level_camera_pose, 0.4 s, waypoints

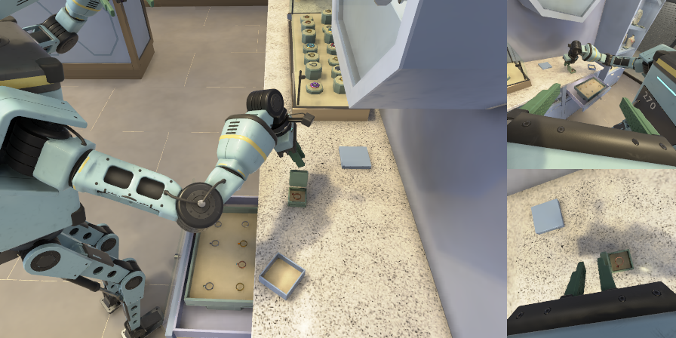R 112 702 705, 47 88 -5, -10 0 -99, 23. L -369 410 1058, 53 33 -78, -82 -3 -57, 110. Camera 1688, -2 72 69, 100 3 0
R528676426547588495490500401023 L408602515553533422418497443110

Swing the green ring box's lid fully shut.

R528680425547588495490500401023 L408603514553533422418496443110
